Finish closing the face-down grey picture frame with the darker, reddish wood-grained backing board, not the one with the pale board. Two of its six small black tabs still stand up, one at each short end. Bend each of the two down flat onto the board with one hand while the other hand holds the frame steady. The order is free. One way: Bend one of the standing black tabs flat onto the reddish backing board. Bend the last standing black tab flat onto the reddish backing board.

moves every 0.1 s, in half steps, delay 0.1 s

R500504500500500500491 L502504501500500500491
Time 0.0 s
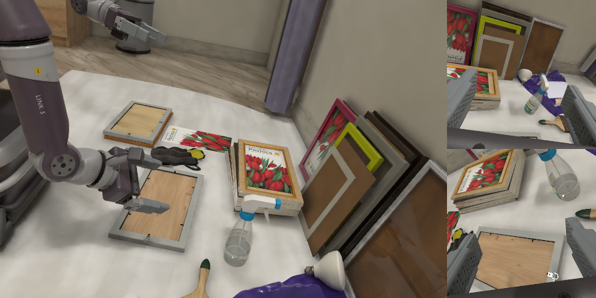C528 R491608398569550552533542416094e430515372 L469550485592519465469481407094e398475494

R499510502502502504500 L506520501497500505500
R497522508505504510479 L514546504489502514482
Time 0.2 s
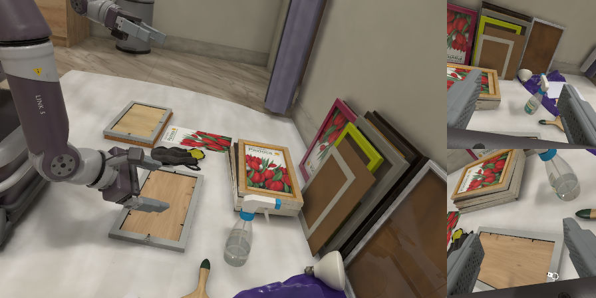C528 R491608399569550552532543416085e430515372 L469551485592519465469479407085e399476495

R494536513510508518500 L523580505482502524500
R490546515514510523483 L530606509477502533484
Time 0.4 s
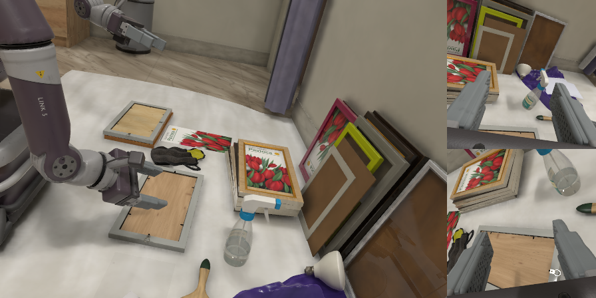C528 R491611400568552552527548417068e431517373 L471559485590524463470471409067e404480498

R489552517516512527500 L534620510474500538500
R489554517515514528483 L533624511473498540483
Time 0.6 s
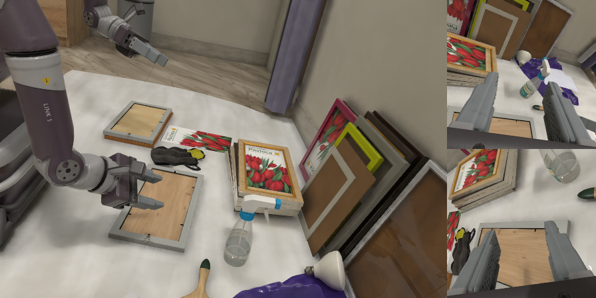C528 R489617402565555553519555419051e433520374 L475571486585532459474459413051e412487502

R488554519515514528500 L531624510475496541500
R489556517515514528483 L531626510476494542483
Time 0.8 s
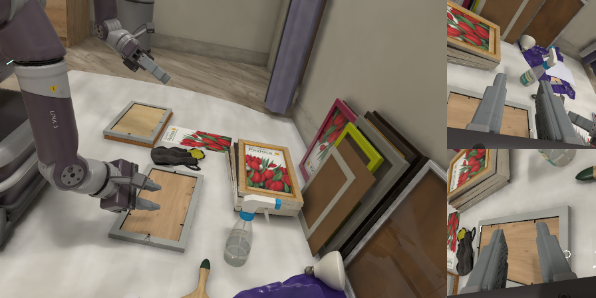C528 R488622404561559552509561421034e435523375 L478584487580540456481447417034e418495505

R490556515513514529500 L531626510478492543500
R490556515513516529483 L531626510478492543483
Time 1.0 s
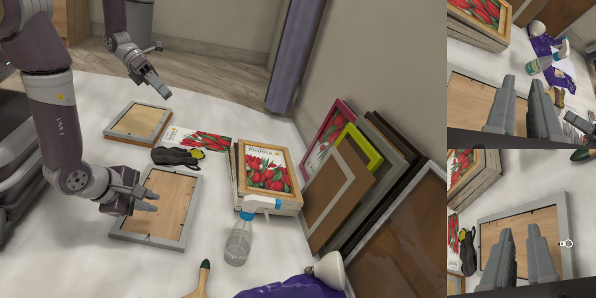C528 R487628405558563552498565424017e436526376 L482597488575548454492438422017e424503507

R492554516512516526500 L530626509481490542500
R492556514511516528500 L528626508482488543500
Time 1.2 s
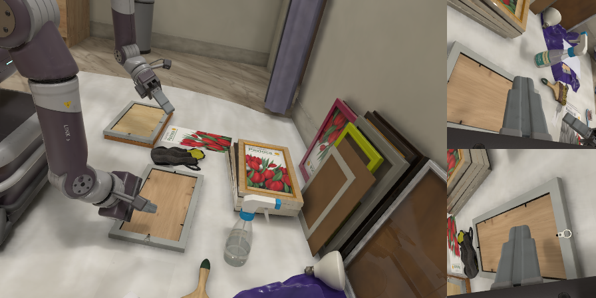C528 R486633407554566552487568428000e438530378 L485610489568555452504432427000e430513509

R493554512511516528500 L528624508482488543500
R493554512511518528500 L526624507485486543500
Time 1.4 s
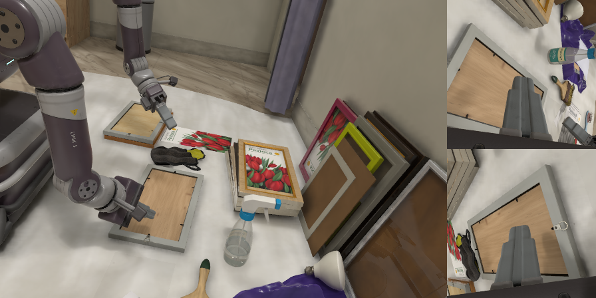C528 R485639408550569552475569432000e439533379 L488623490560562450517428432000e434523509

R494554510510518525500 L522620507486486541500
R496550510508516524500 L518610504488486538500
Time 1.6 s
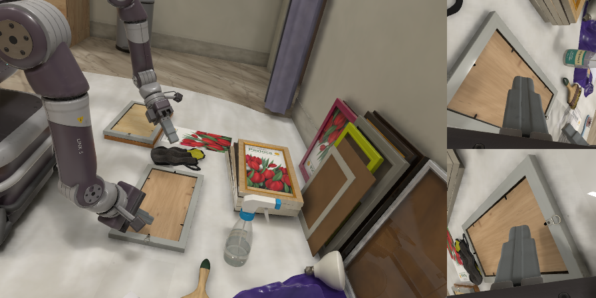C528 R485644410547572551464569436000e440537380 L490636490553568449531428437000e437533509

R497542505506514520500 L513592501493486531500
R500530504505510515500 L508568498495490523500
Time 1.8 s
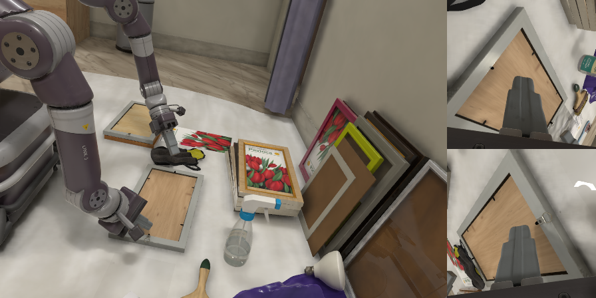C528 R484649410544574551456567440000e441540381 L491646490547572449542431442000e438542508

R501520503502506508500 L503542499498494515500
L502520501
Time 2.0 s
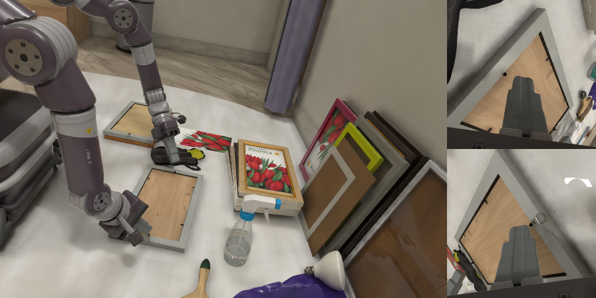C528 R484651411542575550452566442000e442542382 L491650490543574448548433444000e439547508

L502506501502498501500
hold
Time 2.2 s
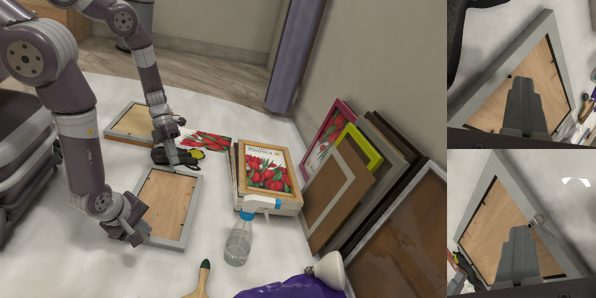C528 R484651411542575550452566442000e442542382 L491651490543574449549433444000e439547508

hold
hold
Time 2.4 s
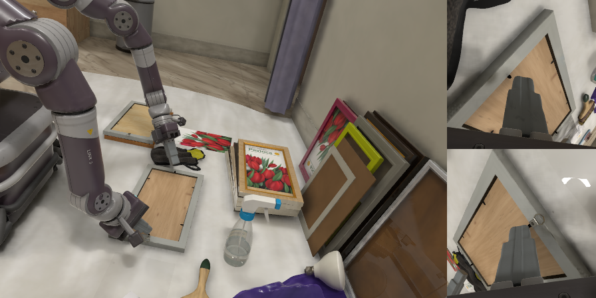C528 R484651411543575550452566442000e442542382 L491651490543574449549433444000e439547508

hold
R500504500 L503504499
R500506500502500501500 L503506499
hold
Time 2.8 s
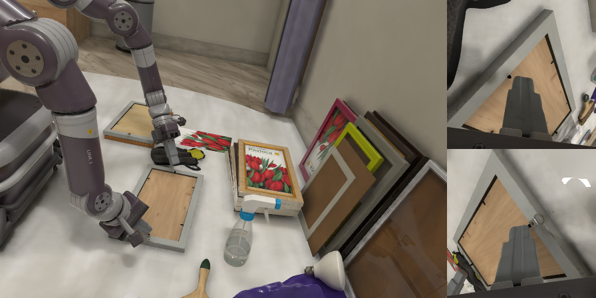C528 R484651411542575550452566442000e442542382 L492651490544574449549433444000e439547507

L502504501
hold
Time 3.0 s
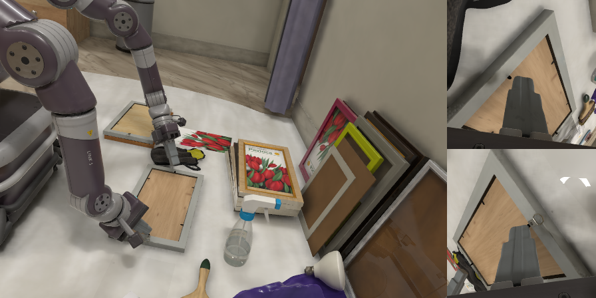C528 R484651411542575551452566442000e442542381 L492651490544574449549433444000e439547507

hold
R504514500 L503516502
R507524500 L506528506
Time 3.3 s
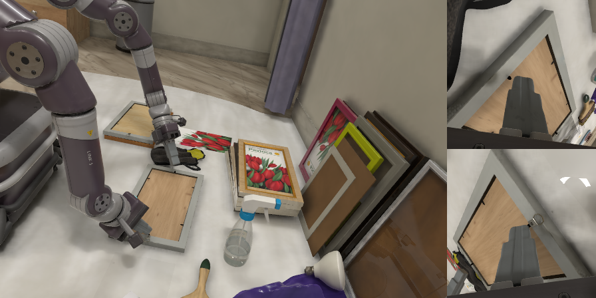C528 R484651411542575551452566442000e442543381 L492651490544574449549433444000e439548507

R507528500 L504532505
R504524500 L503526502
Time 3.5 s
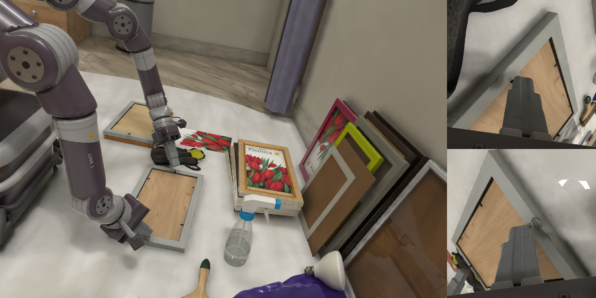C528 R485654411542575551452566442000e442546381 L492654491543574449549433444000e438552507

R502518501 L502522501
R502510501 L500520500
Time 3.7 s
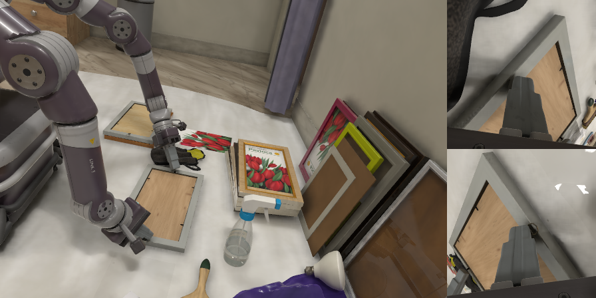C528 R485656411542575551452566442000e442548382 L492657491543574449549433444000e438554507

L498518499
R500508500
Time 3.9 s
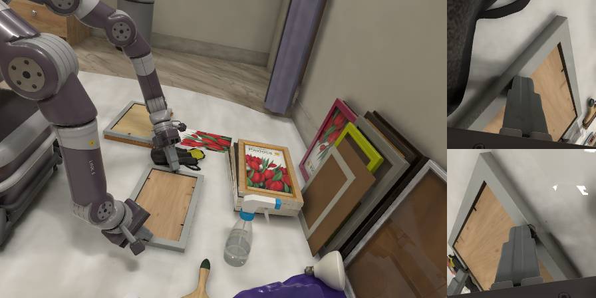C528 R485656411542575551452566443000e442548382 L493657491544574449548433444000e438555507

hold
hold
R502504501
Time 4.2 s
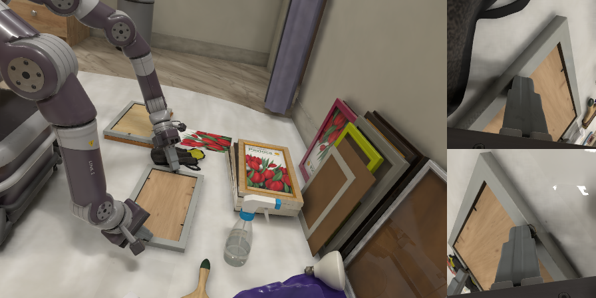C528 R485656411543575551452566443000e442548382 L493657491544574449548432444000e438555507

R501502506
R501502513
R503502521
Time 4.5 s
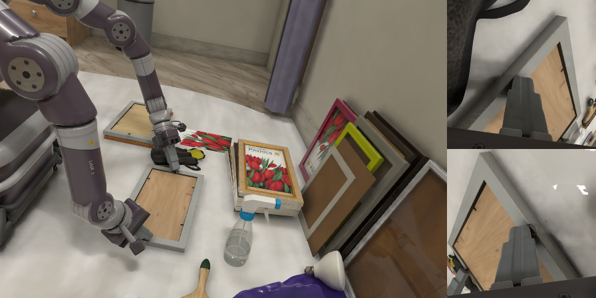C528 R485656412542575551452566443000e442548383 L493657491544574449548432444000e438555508

R501504524
R503504525
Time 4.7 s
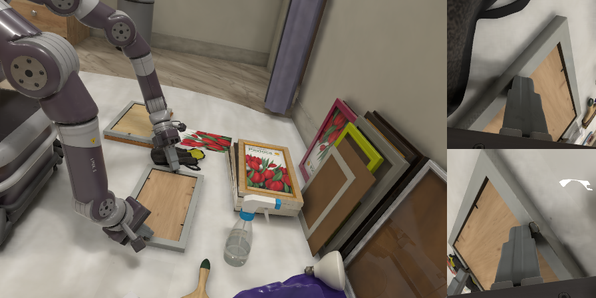C528 R486656414542575550451566442000e442548384 L493657491544574449548432444000e438555508

R502506520
R503508511
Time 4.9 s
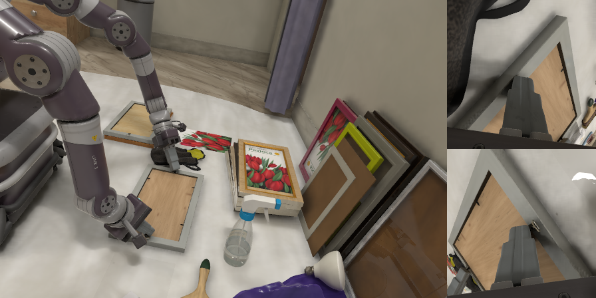C528 R486656416542575550452566442000e442548386 L493657491544574449548432444000e438555508

R501512506
R500516504
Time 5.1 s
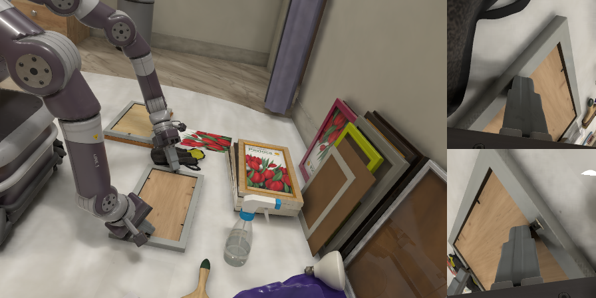C528 R486656417542575550451566442000e442548386 L493657491544574449548432444000e438555508

R499520502
R499520502
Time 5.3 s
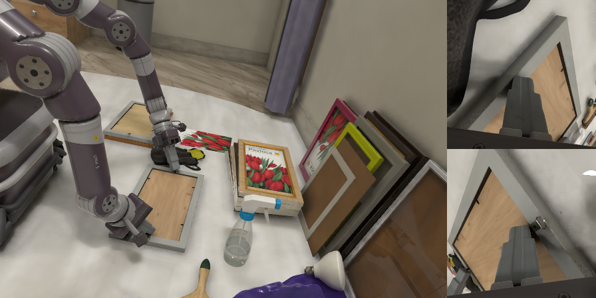C528 R486657417543575551452566442000e441549386 L493657491544574449548432444000e438555508

hold
R498516499
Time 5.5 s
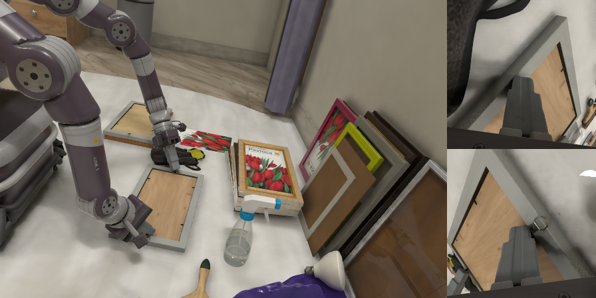C528 R486657417543575551452567443000e441550386 L493657491544574449548432444000e438555508

hold
hold
R499504502
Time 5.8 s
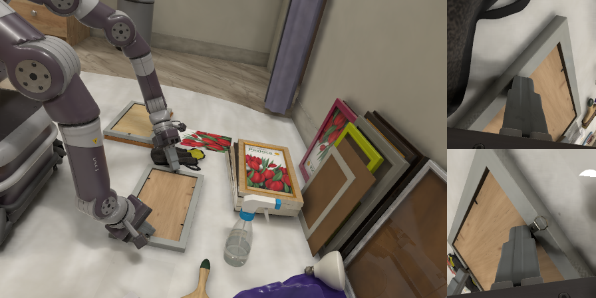C528 R486657417543574551452567443000e441550386 L493657491544574449548432444000e438555508

R504494500
R516488489
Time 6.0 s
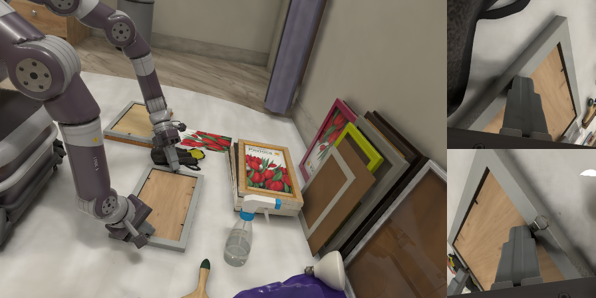C528 R486657417542575551452566443000e442549386 L493657491544574449548432444000e438555508

R528486478
R529498469
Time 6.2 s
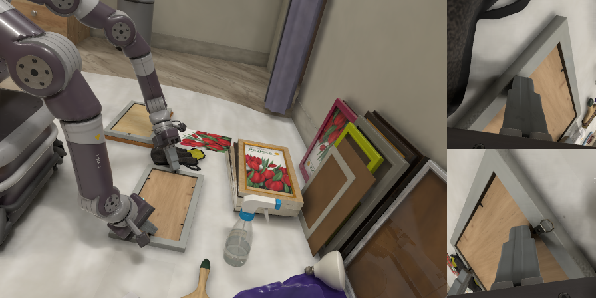C528 R489655415542575551452566443000e443547385 L493657491544574449548432444000e438555508

R525512471
R513522482
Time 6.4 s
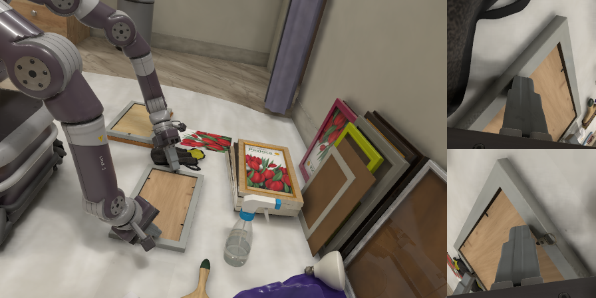C528 R491655412542575551452566442000e443549382 L493657491544574449548432444000e438554508

R501522494
R497516501
